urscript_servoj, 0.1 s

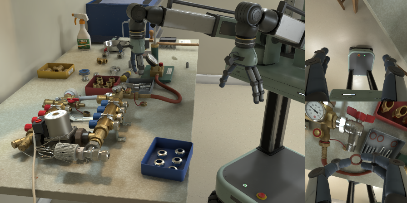R joints 14 103 210 0 -104 99, 644 -315 883, -1 1 -100, -38 -92 0, 20, tips 0 -20 129, 12 18 131, -12 18 131. L joints -6 111 114 0 -111 96, 546 116 929, 0 0 -100, 0 -100 0, 126, tips 0 75 145, 12 -74 147, -12 -74 147. Torso joints 472. Camera 1353 737 1361, -54 -73 -43, -80 60 -1
servoj([0.2421, 1.8042, 0.210, 0.0062, -1.8121, 1.7204]) # right
rq_move(214) # right
set_thumb([0.000, -0.020, 0.129]) # right
set_index([0.012, 0.018, 0.131]) # right
set_middle([-0.012, 0.018, 0.131]) # right
servoj([-0.1075, 1.9377, 0.114, 0.0004, -1.9375, 1.6788]) # left
rq_move(0) # left
set_thumb([0.000, 0.075, 0.145]) # left
set_index([0.012, -0.074, 0.147]) # left
set_middle([-0.012, -0.074, 0.147]) # left
set_torso([0.472])

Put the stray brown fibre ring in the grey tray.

servoj([0.3526, 1.7616, 0.203, -0.0011, -1.7662, 1.8357]) # right
rq_move(244) # right
set_thumb([0.000, -0.018, 0.127]) # right
set_index([0.012, 0.015, 0.130]) # right
set_middle([-0.012, 0.015, 0.130]) # right
